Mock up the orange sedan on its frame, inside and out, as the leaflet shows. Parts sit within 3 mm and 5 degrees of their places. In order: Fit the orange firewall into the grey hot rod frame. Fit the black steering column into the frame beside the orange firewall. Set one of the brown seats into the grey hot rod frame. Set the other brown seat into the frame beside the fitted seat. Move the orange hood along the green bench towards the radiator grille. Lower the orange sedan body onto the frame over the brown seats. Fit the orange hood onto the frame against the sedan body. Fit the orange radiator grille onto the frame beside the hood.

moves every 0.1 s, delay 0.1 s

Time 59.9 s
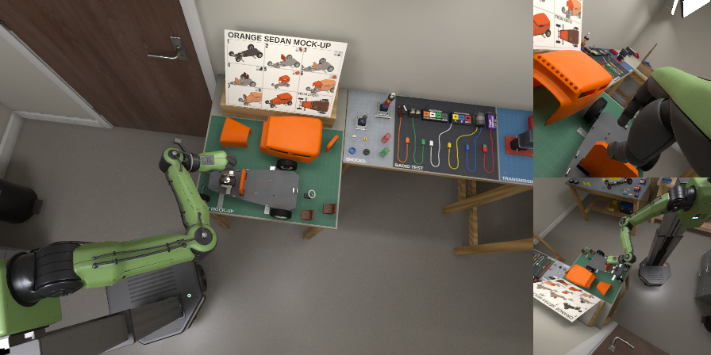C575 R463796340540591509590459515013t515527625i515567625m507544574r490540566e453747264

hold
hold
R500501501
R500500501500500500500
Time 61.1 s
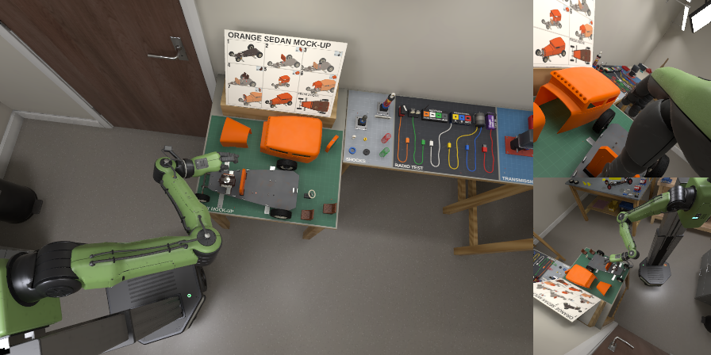C575 R460794340540590516588457521095t515490624i522604625m505596627r490540566e454745263

hold
hold
B500500503
B500500510
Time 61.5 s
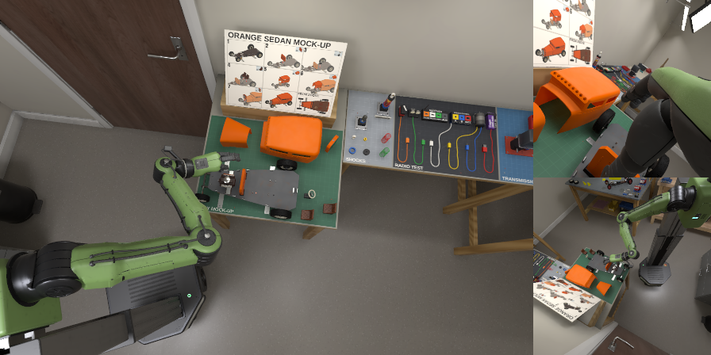C575 R460794340540590516588457521096t515488623i524606624m507606626r490540566e454745263

B500500520
R499500500 B500500530
B500500539
R498500501 B500500547
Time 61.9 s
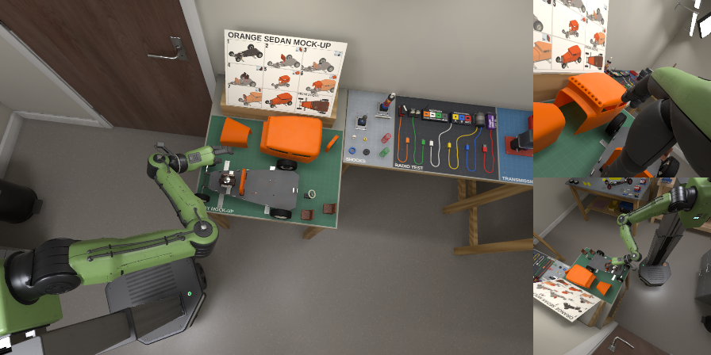C575 R452794347539590519586457526096t515488623i524606624m507606626r490540566e452745269

B500500554
R499499500500500500500 B500500561
B500500567
B500500573
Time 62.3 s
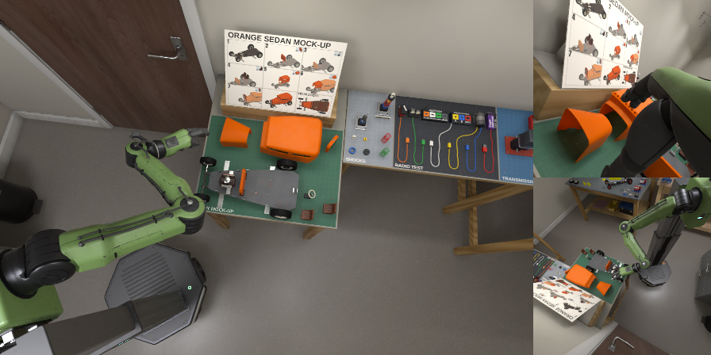C575 R425794365534590526580457543096t515488623i524606624m507606626r490540566e439745291

R499500500 B500500576
B500500579
R499500500 B500500582
B500500584
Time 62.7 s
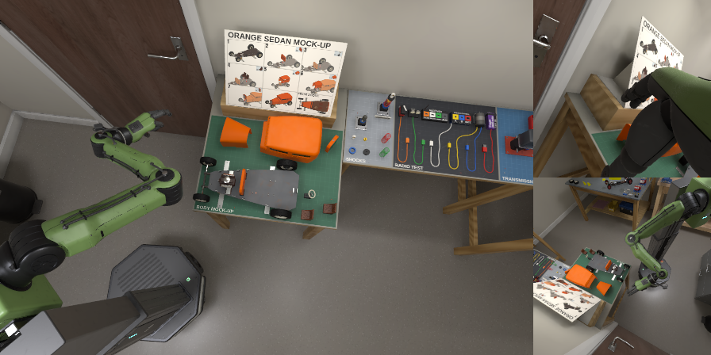C575 R393794379528590532569457558096t515488623i524606624m507606626r490540566e425745306

B500500583
B500500581
B500500578
B500500575
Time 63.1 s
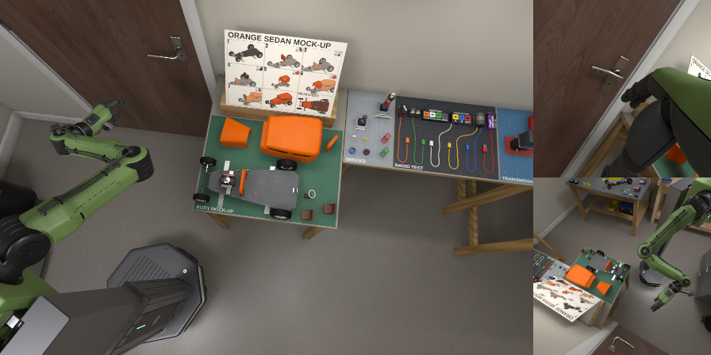C575 R348794386519590539551457575096t515488623i524606624m507606626r490540566e395745326

B500500572
B500500566
B500500559
B500500551
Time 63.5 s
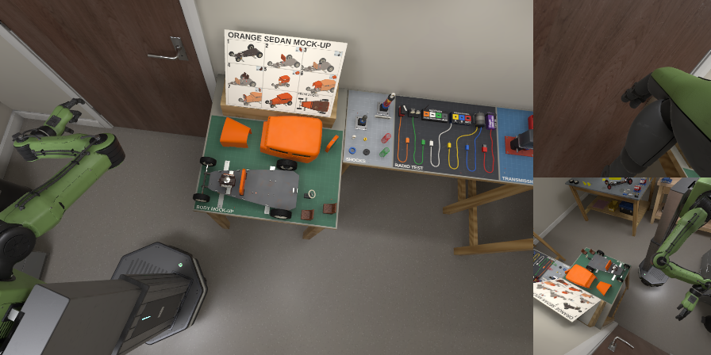C575 R318794384511590541537457583096t515488623i524606624m507606626r490540566e378745333

R501500500 B500500544
B500500535
B500500527
R501500500 B500500517
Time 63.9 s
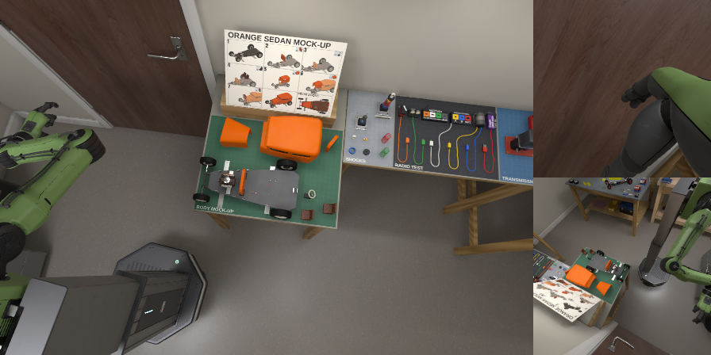C575 R296794380506590543526457587096t515488623i524606624m507606626r490540566e360745337

B500500508
B499500502
B495500500
B489500499
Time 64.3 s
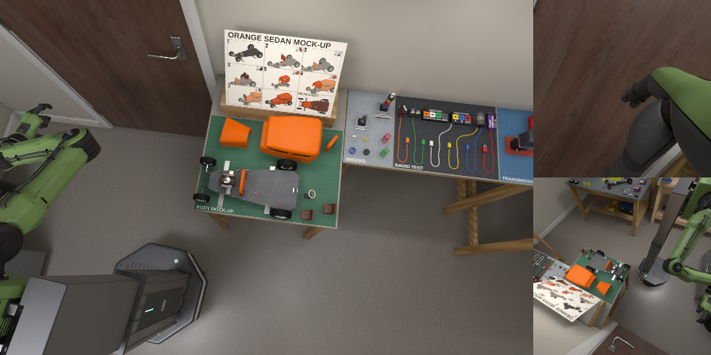C575 R295794379505590543524457587096t515488623i524606624m507606626r490540566e359745337

B484500499
B480500499
B476500499
B471500499
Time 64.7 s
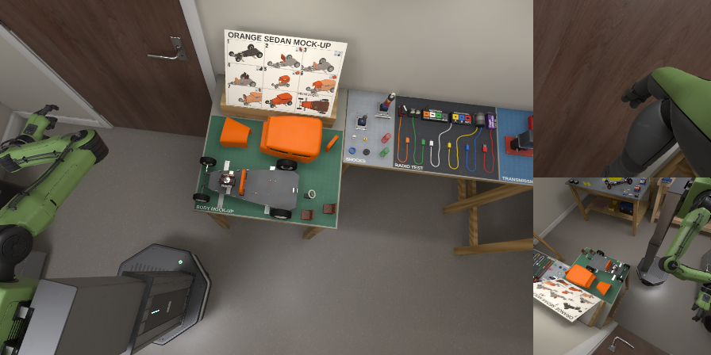C575 R303794377505590543525457587096t515488623i524606624m507606626r490540566e367745336

B466500500
B462500500
B458500500
B454500499
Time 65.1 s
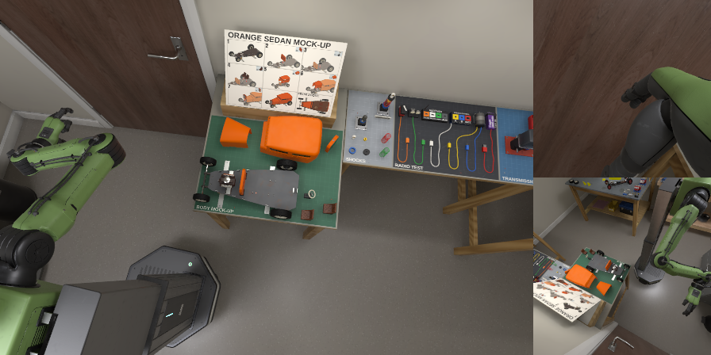C575 R316794374505590543525457587096t515488623i524606624m507606626r490540566e378745333

B450500499
B447500499
B443500500
B440500500
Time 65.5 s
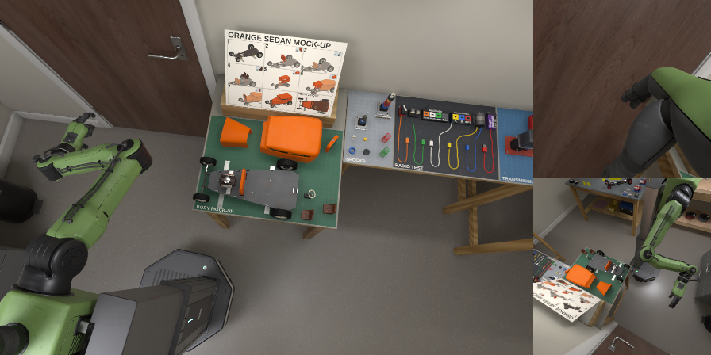C575 R338794370505590543525457587096t515488623i524606624m507606626r490540566e399745328

B437500499
B435500499
B433500499
B430500499
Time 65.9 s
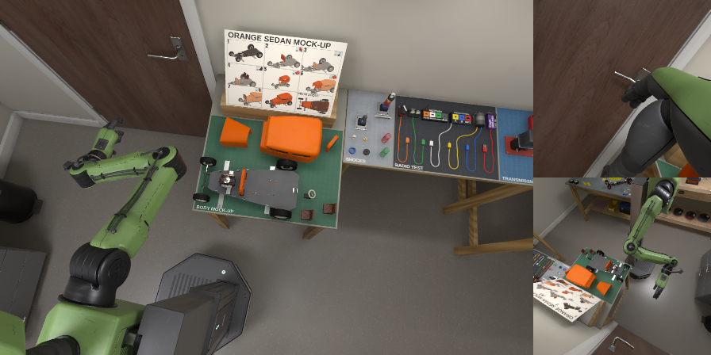C575 R369794363505590543525457587096t515488623i524606624m507606626r490540566e433745321

B428500499
B427500499
B426500499
B425500499
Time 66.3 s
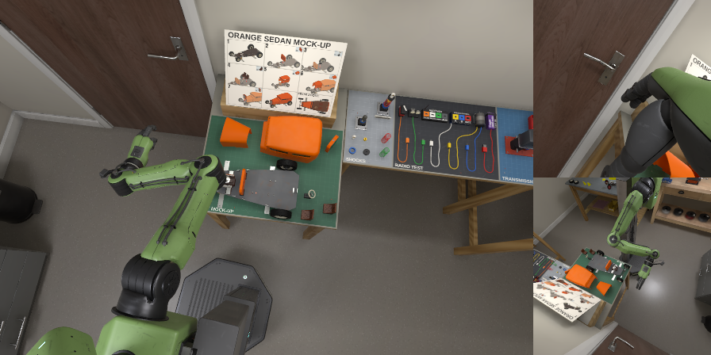C575 R396794357506590543525457587096t515488623i524606624m507606626r490540566e456745316

B424500500
B424500500
B424500499
B424500499
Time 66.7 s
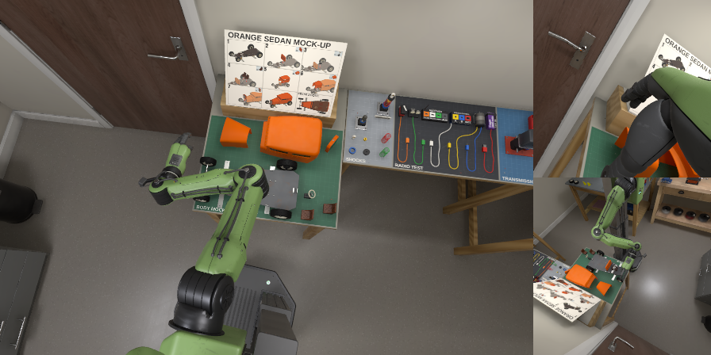C575 R432794349506590543525457587096t515488623i524606624m507606626r490540566e496745306

B425500499
B426500499
B427500499
B428500499
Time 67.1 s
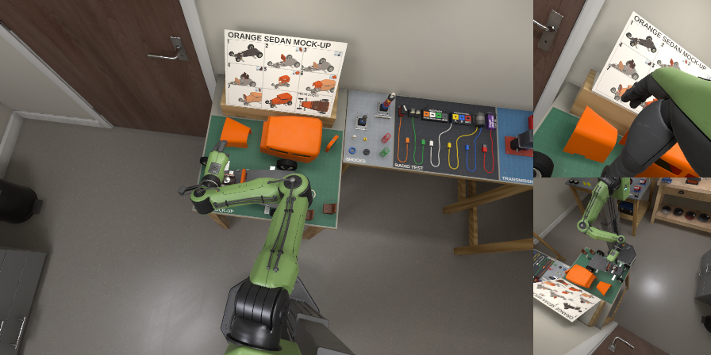C575 R460794342506590543525457587096t515488623i524606624m507606626r490540566e519745301

B430500499
B432500499
B434500500
B437500500
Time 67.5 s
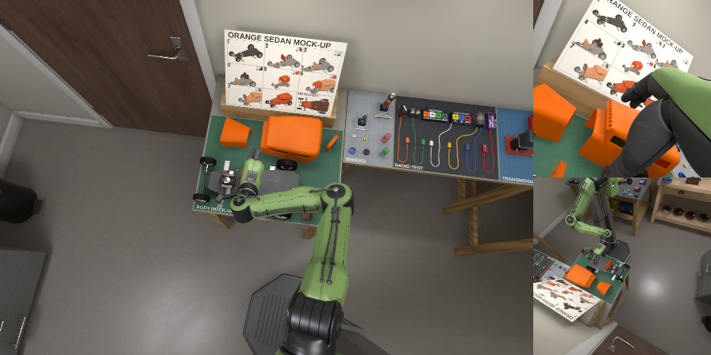C575 R489794336506590543526457587096t515488623i524606624m507606626r490540566e549745294

B440500499
B443500499
R500500500 B447500499
B450500500
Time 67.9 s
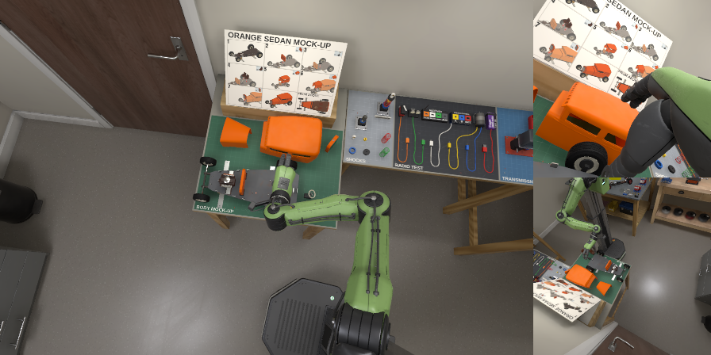C575 R515794330506590543526457587096t515488623i524606624m507606626r490540566e575745288

B454500500
B458500500
B462500499
B466500499
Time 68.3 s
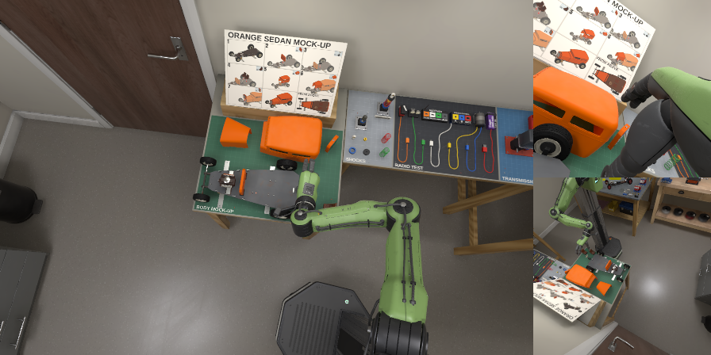C575 R536794325506590543526457587096t515488623i524606624m507606626r490540566e599745282

B470500500
B475500500
B479500500
B484500500
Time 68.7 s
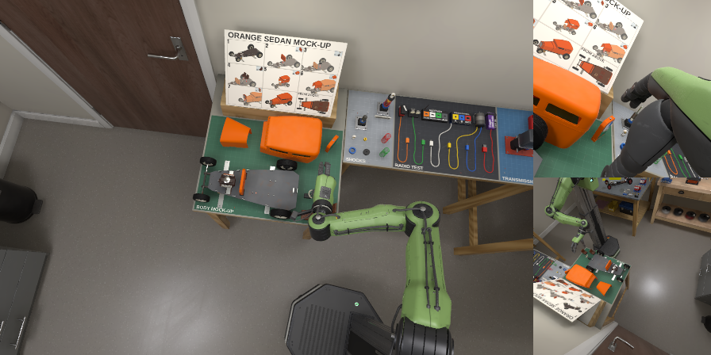C575 R547794322506590543526457587096t515488623i524606624m507606626r490540566e610745280

B489500500
B494500500
B498500497
B500500485
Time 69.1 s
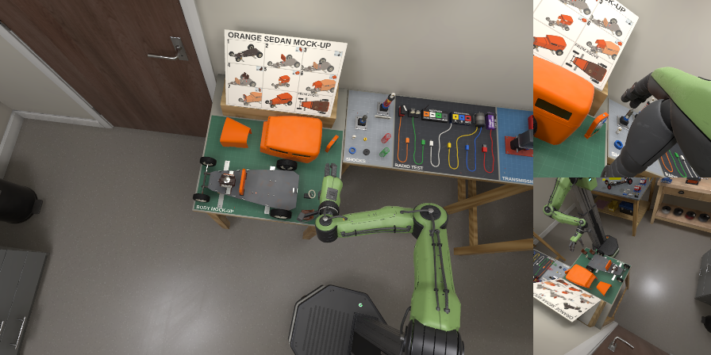C575 R550794322506590543526457586096t515488623i524606624m507606626r490540566e613745279

B500500467
R502500500 B500500453
B500500451
R502500500500500500500 B500500461
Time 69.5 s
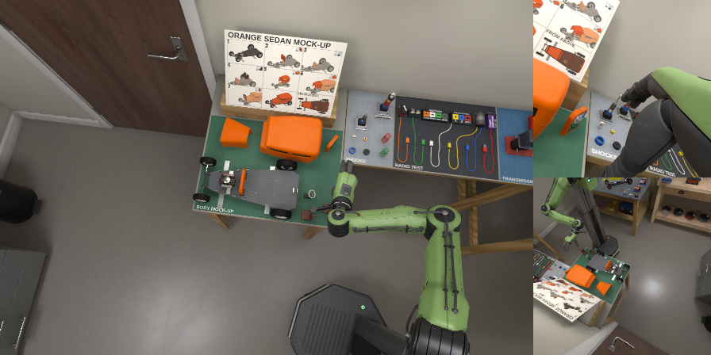C575 R570794326511590542536457583096t515488623i524606624m507606626r490540566e627745276

B500500480
R497499499
hold
hold
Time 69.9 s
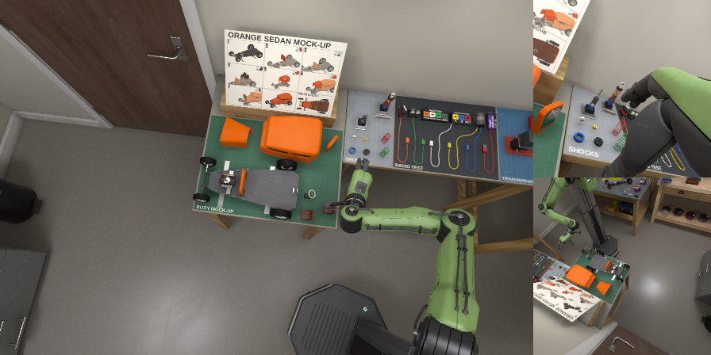C575 R576794327513590541539457581096t515488623i524606624m507606626r490540566e631745275

hold
hold
hold
hold
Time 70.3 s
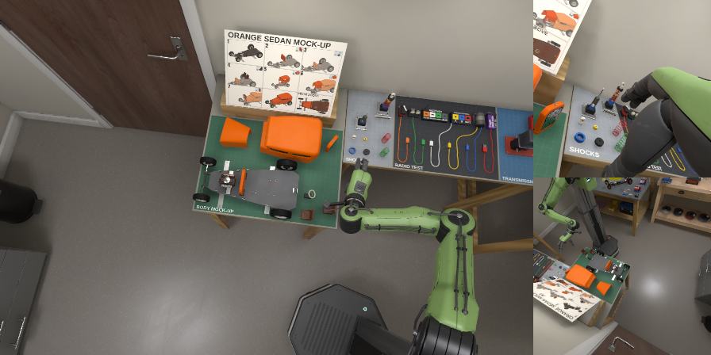C575 R575794327513590541539457581096t515488623i524606624m507606626r490540566e631745275

R489507496498493504500t500511502i500493501m500493500
R480515492497487509500t500517502i500488501m500488500
R479516491497484511500t500515501i500487501m500489500
R481514492497484510500t500510500i500489500m500489500
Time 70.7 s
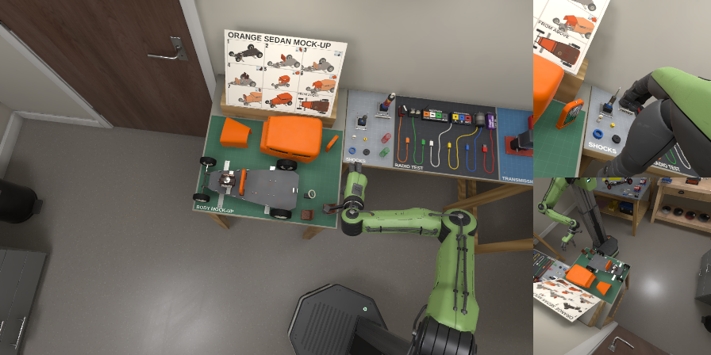C575 R569798325500592540532462587081t515501625i523595626m507597626r490540566e632744274

R482513493496485510500t500509500i500489500m500488500
R484512494496486510500t500505500i500490500m500488500
R485512495495486510500t500504500i500496500m500495500
R486512495493487510500i500497500m500496500
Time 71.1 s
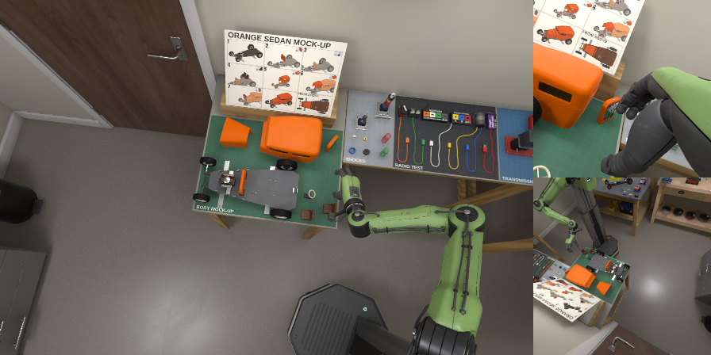C575 R561804322476592531515472595057t515510625i523582626m507583626r490540566e635734277

R485513495491487510500t500502500
R484514495491487509500t500499500i500500499m500499500
R482516495491487509500t500507499i500496499m500495499r500500499
R481518495492487510500t500502500i500499500m500499500r500500501
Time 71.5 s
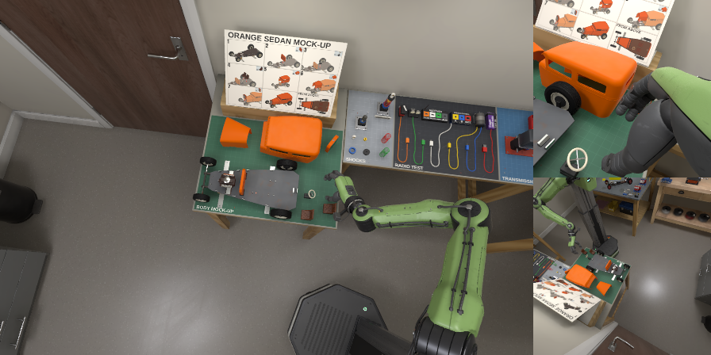C575 R553810319459591512499486599053t515513625i523580625m507580625r490540566e635732278

R485519497496491507500t500506499i500496500m500497499r500500499
R489518499499496504500t500498500i500501500m500502500r500500501
R493512500500499502500
hold
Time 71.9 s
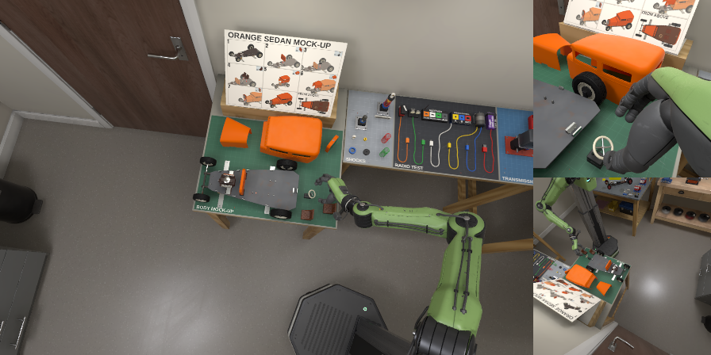C575 R548816318452588505492489599048t515515624i523578625m507579625r490540566e637743272

Rt500499500
hold
R499501500
R496507500501499500500
R494515501
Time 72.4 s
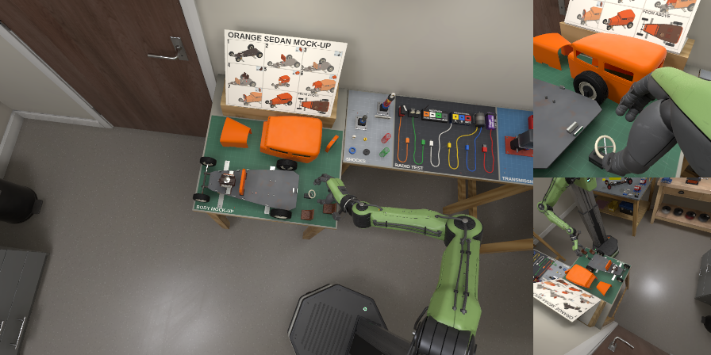C575 R548817318452588506491489599051t515514624i523580625m507580625r490540566e637748269

R493518501500499501500
R492518501
R494515501
R495512501
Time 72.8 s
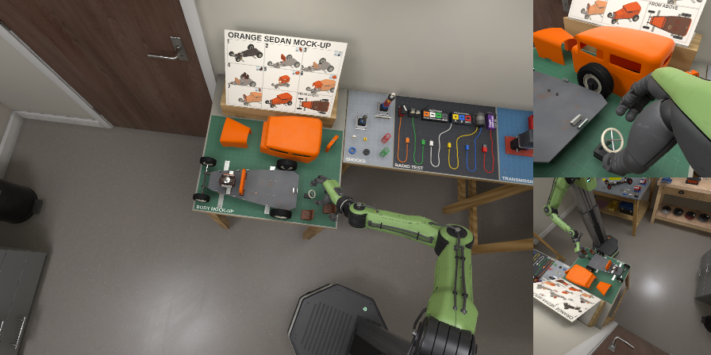C575 R545824318451587505490488599051t515514624i523580625m507580625r490540566e634757264

R497507500
R499502500
hold
hold
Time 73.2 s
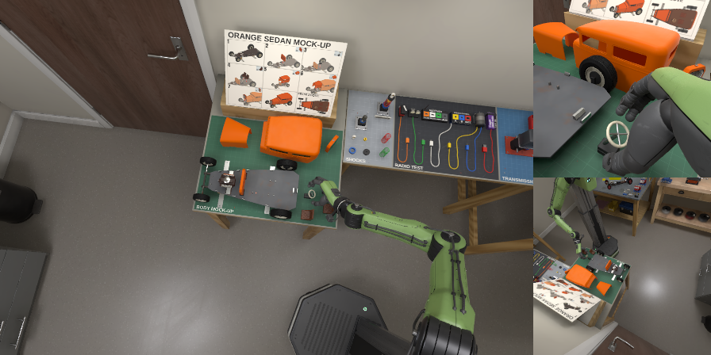C575 R544827319451587505490488599051t515514624i523580625m507580625r490540566e632761262

Rt500504500i500496500m500496500
Rt500512500i500488500m500488500
Rt500512500m500488500
Rt500511500i500490500m500490500
Rt500503499i500499500m500499499r500500499
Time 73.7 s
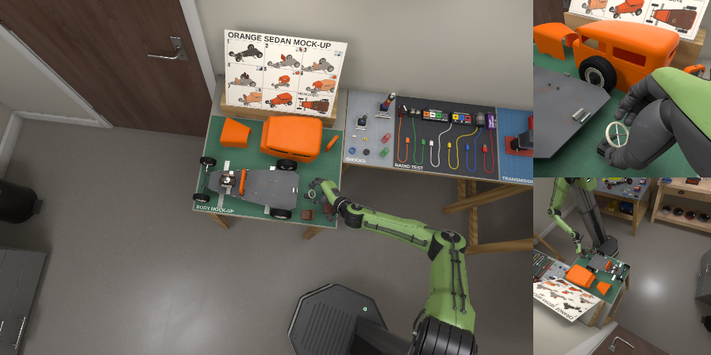C575 R544827319451587505490488599032t515523625i524570625m507570625r490540566e632761262

Rt501507498i500498499m500498499r500500497
Rt501510497i499496499m499497498
Rr500500497
Rt500509498i499494499m500494499r500500497
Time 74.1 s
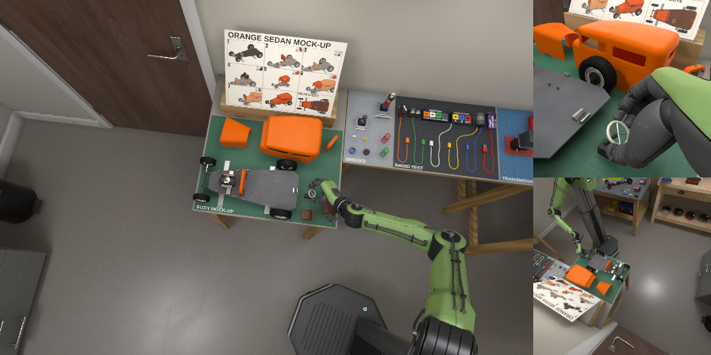C575 R544827319451587505490488599028t515526624i524569625m506569625r490541564e632761262

Ri499493499
Rr500500497
hold
Rm500496498r500501497
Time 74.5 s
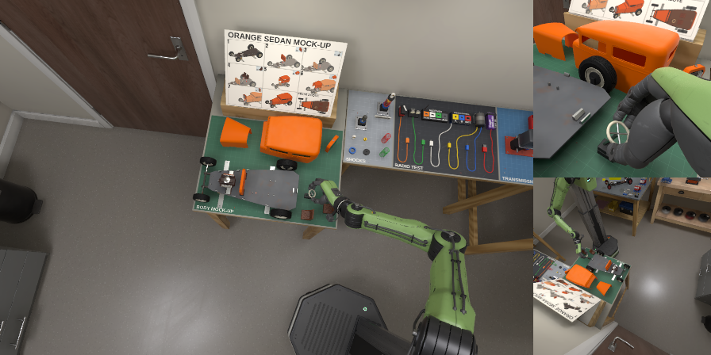C575 R544827319451587505490488599027t515526624i523568626m506568625r490541560e632761262

hold
hold
Rr500501498
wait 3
R500490499
R499478499501500500500
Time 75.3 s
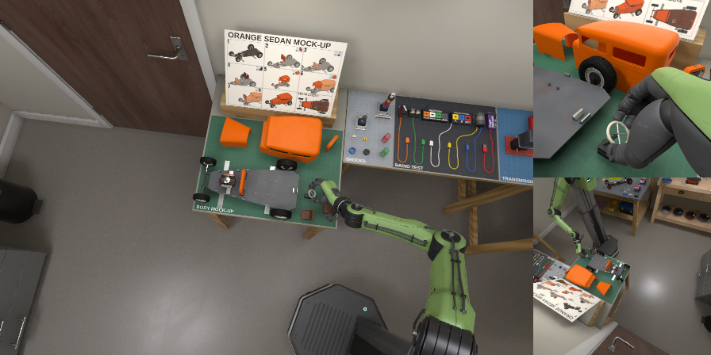C575 R544827319451587505490488599027t515526624i523568626m506568625r490542556e632761262

R494466498502501501500
R488460497503502501500
R482457497504502501500
R476458497505502502500
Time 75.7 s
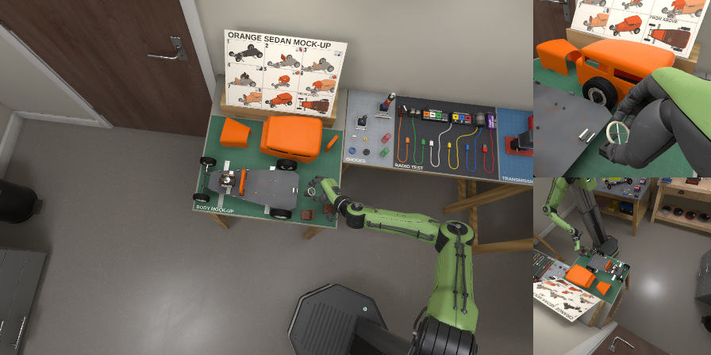C575 R541814318450586509492486599027t515526624i523568626m506568625r490542556e634752268

R470461496506503502500
R466466497506503501500
R461474499504503500500
R457483501501502499500
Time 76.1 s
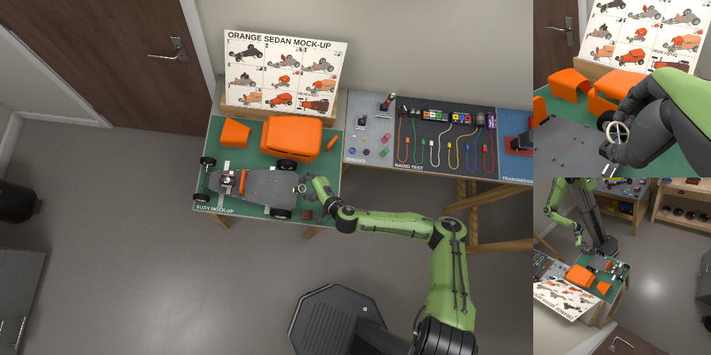C575 R527796317449584519497477597027t515526624i523568626m506568625r490542556e623760268

R453493502499500498500
R452500504497498498500
R452506504496497499500
R454511504496496500500
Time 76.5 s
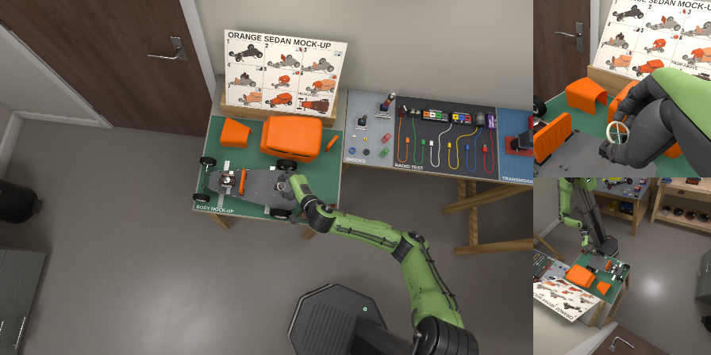C575 R510794318451586517497478598027t515526624i523568626m506568625r490542556e604772262

R459514504497495500500
R467515504498496501500
R481510503499498501500
hold
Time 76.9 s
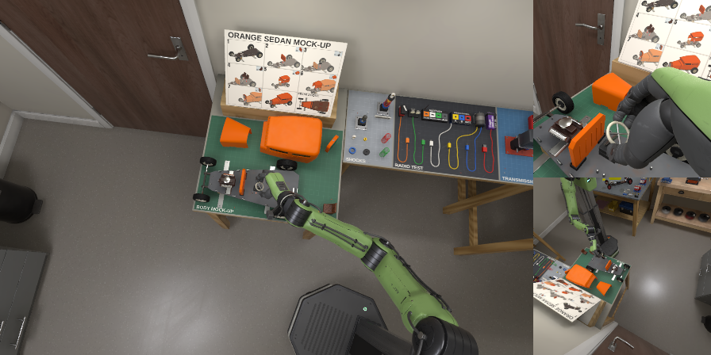C575 R492800319450586509490484598027t515526624i523568626m506568625r490542556e584775257

R501499500
R502499500500500500500
R501500500
R500505500e501505500
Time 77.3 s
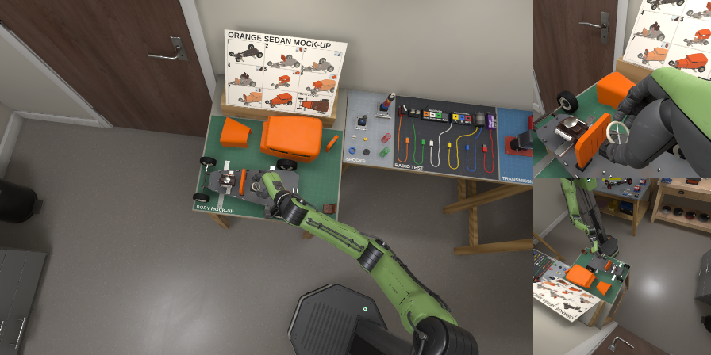C575 R490800320450586509490484598027t515526624i523568626m506568625r490542556e582775257

R500514500e500514500
R500521500e500520500
R500523500e500522500
R499519500e500521500
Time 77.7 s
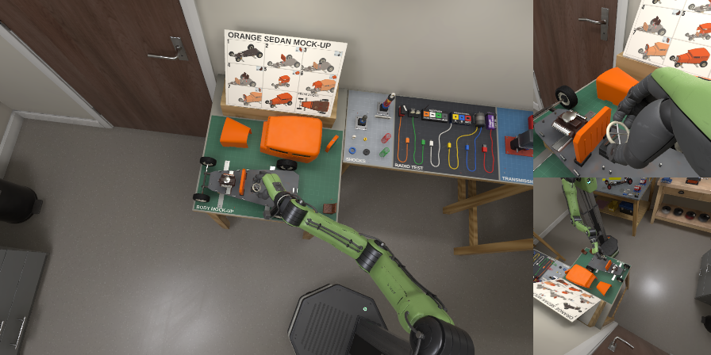C575 R490807320450586509490484598027t515526624i523568626m506568625r490542556e583782257

R500513499e500516500
hold
hold
hold
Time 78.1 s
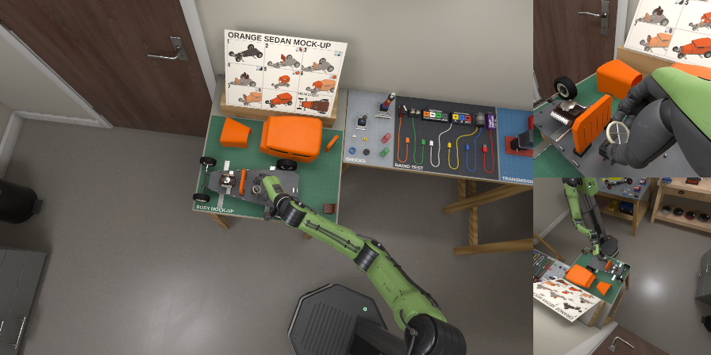C575 R490812320450586509490484598027t515526624i523568626m506568625r490542556e583787257

hold
R500499500501499503500
R501499500502499505500
R502506500501499504500
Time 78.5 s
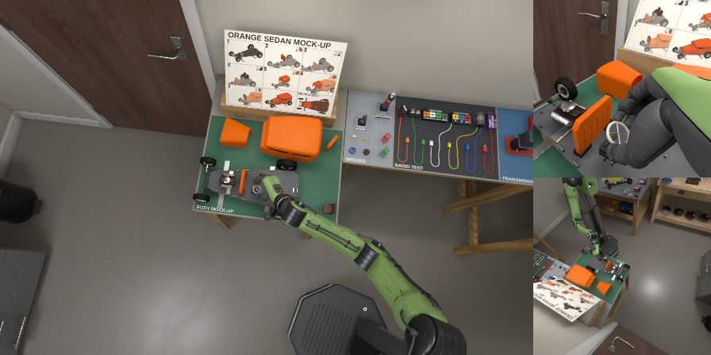C575 R490811320449585509490483598027t515526624i523568626m506568625r490542556e583786257

R501513501
R500511501i500494498m500497500r500501500
R500505500500500500500
R500501499
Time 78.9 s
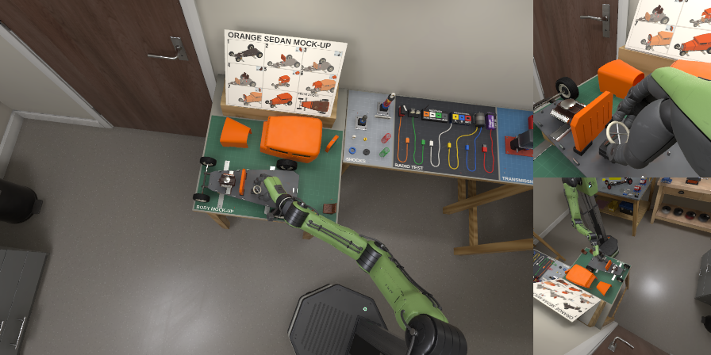C575 R491815320446583509489482598027t515526624i524568625m506568625r490543556e585787256

hold
R500499500500500499500
R499500500500500497500
R499500500499500496500
